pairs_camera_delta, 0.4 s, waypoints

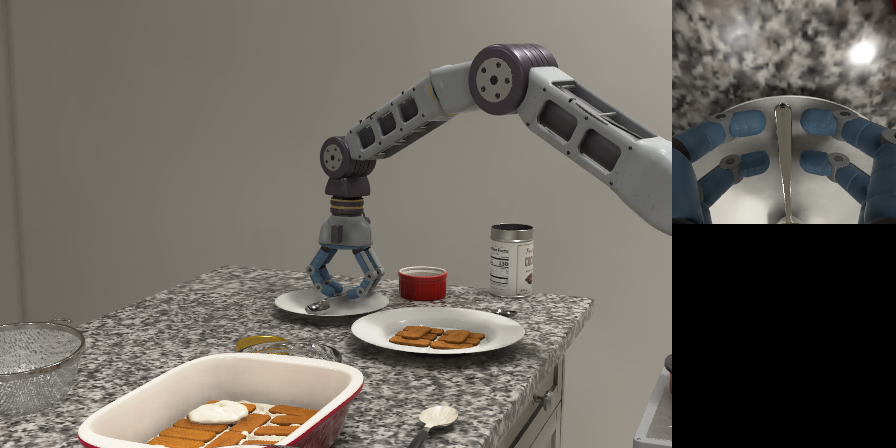R 16 130 1980, -2 99 14, 92 8 -39, 24, tips 18 -20 130, 18 20 131, -18 20 131, -18 -20 131. Camera 1403, 0 -98 -17

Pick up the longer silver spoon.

position x=+0 y=+0 z=+0 grip=-10 thumb thumb_x=+0 thumb_y=+5 thumb_z=+0 index index_x=+0 index_y=-6 index_z=+0 middle middle_x=+0 middle_y=-6 middle_z=+0 ring ring_x=+0 ring_y=+6 ring_z=+0
